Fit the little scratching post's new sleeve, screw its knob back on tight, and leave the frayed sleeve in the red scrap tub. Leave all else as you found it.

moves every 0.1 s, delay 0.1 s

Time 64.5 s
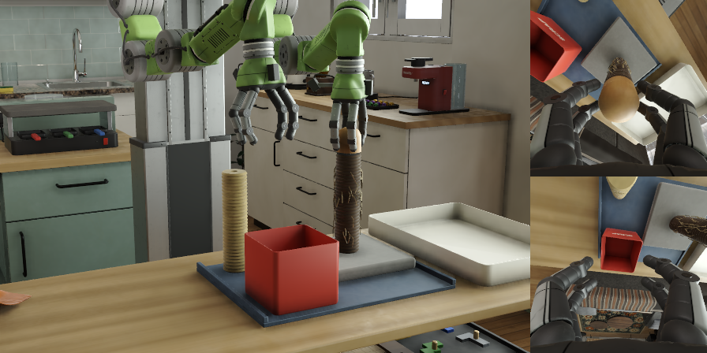C513 R501560605508599489582499557070t518457647i518543647m482543647r482457647e453522672 L545570642500600500544500590051t518534646i518466646m482467646r482533646e523527714

L500499501500552500500
L499499501500552500500
L499499502500553500500
L499499501500553500500
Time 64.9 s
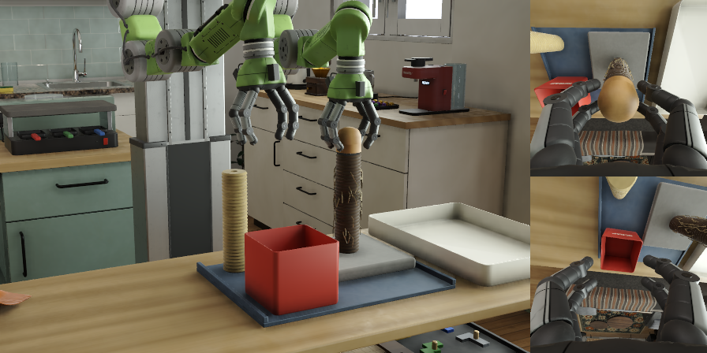C513 R501560605508599489582499557070t518457647i518543647m482543647r482457647e453522672 L546570642500600500595500533051t518533646i518466646m482467646r482533646e523524715

L500499501500553499500
L500499501500553499500e500496499
L500499502500552500500
Re501499498 L499499502500552500500e501501498
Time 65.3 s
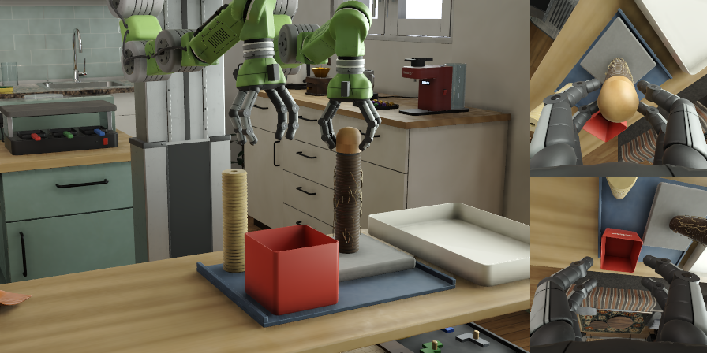C513 R501560605508599489582499557070t518457647i518543647m482543647r482457647e453522672 L546571642500600500590500456051t518533646i518466646m482467646r482533646e522521715

L499499501500553500500
L499500501500553500500
L500498501500553500500
L500499502500553500500
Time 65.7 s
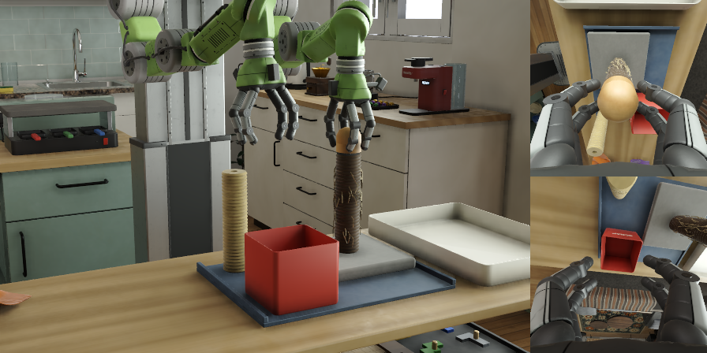C513 R501560605508599489582499557070t518457647i518543647m482543647r482457647e453522672 L546570642500600500533500406051t518533646i518466646m482467646r482533646e522519715

L499500502500553500500
L499500502500549500500
L500499501500531500500
Le501520496
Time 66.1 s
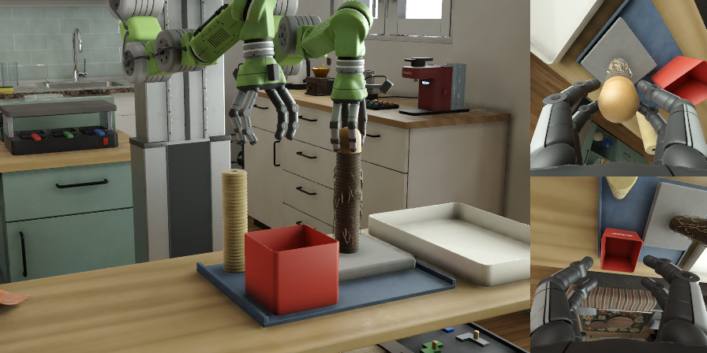C513 R501560605508599489582499557070t518457647i518543647m482543647r482457647e453522672 L545570642500600500462500408051t518533646i518466646m482467646r482533646e522515716

Le501524496
L499500502499500500500
hold
Le501522494
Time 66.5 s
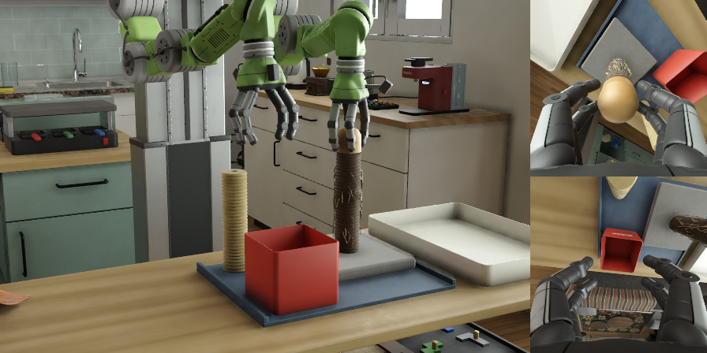C513 R501560605508599489582499557070t518457647i518543647m482543647r482457647e453522672 L545571642500600500458500409051t518533646i518466646m482467646r482533646e522515716

hold
L500499501
Lt500498500i500502500m500502500r500497500
Lt500496500i500505500m500505500r500495500
L499499502500499500500e500503498
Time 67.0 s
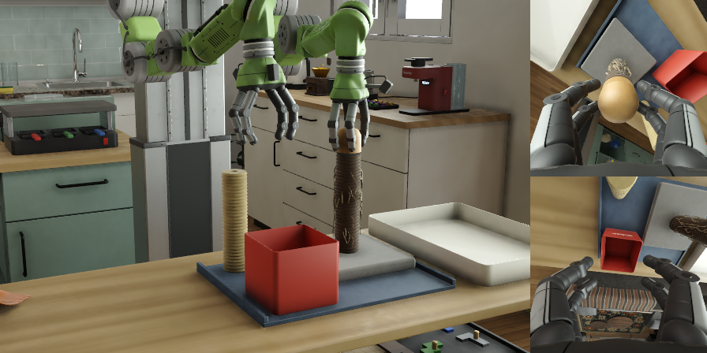C513 R501560605508599489582499557070t518457647i518543647m482543647r482457647e453522672 L546570642500600500458500409049t518532646i518467646m482468646r482532646e522515716

L499498502t500496500i500505500m500505500r500495500
L500498501500498500500t500496500i500504500m500505500r500495500
L500498501500492500500i500504500m500501500r500500501
L500499501500484500500t500496499i500508498m500508498r500492498
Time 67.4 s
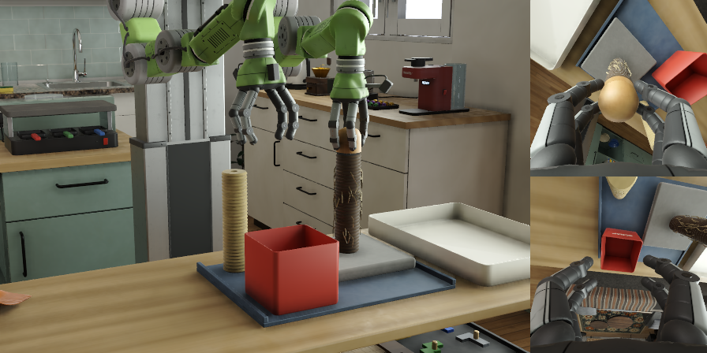C513 R501560605508599489582499557070t518457647i518543647m482543647r482457647e453522672 L546570642500600500461500408040t518528646i518472646m482472647r482528647e522516716

L500499501500469500500t500484495i500525491m500527490r500473490
L500499501500455500500t500473489i500540481m500541480r500458479
L499498501500448500500t500470486i500543477m500544476r500455475
L499498501500447499500t500472487r500456476
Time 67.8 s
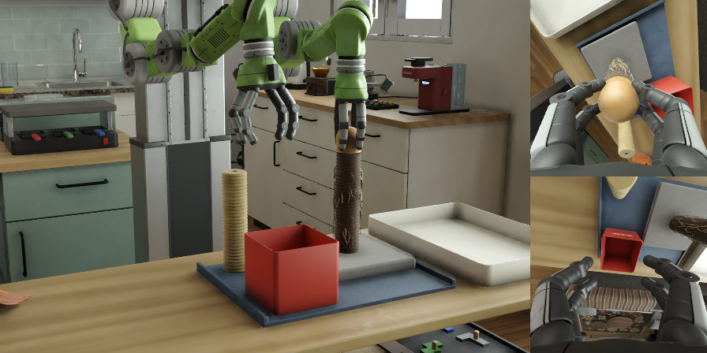C513 R501560605508599489582499557070t518457647i518543647m482543647r482457647e453522672 L546570642500600500512500401033t519524645i518475646m482475646r482526646e523518716

L500498501500447499500i500542478
L500497501500447500500t499473488m500543478r500457477
L500497501499447500500
L500497501499447500500
